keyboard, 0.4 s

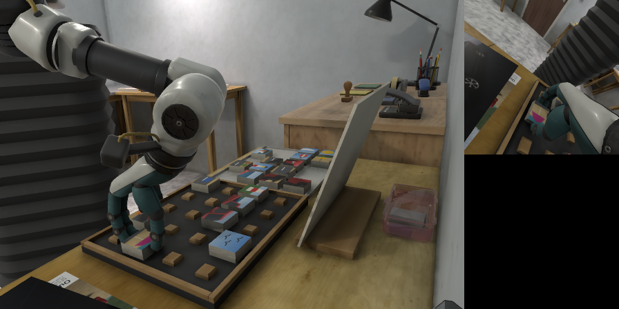R -151 256 433, 0 100 0, -85 0 53, 42, tips 15 18 124, 24 76 125, 7 76 125, -10 43 56, -22 42 50. Base. Camera 292, -2 29 96, 100 5 0

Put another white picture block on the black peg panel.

> d1 r9 z10 thumb 0 -4 0 index 0 4 0 middle 0 3 0 ring 0 -1 4 little -1 -1 2
